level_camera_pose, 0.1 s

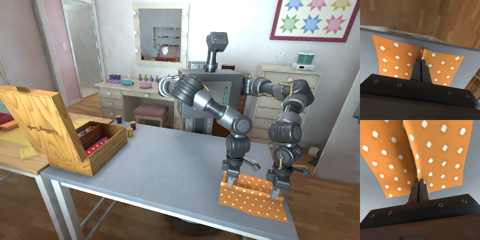R 238 577 587, 1 100 0, -31 0 -95, 2. L 404 577 532, 0 100 -1, -32 0 -95, 2. Base. Camera 590, 1 42 91, 100 -3 0
R560644397501600500469500405002 L601644383500600499468500405002 B500500500

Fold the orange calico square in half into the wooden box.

R559643396500600500469500405000 L601643383500600500468500405000
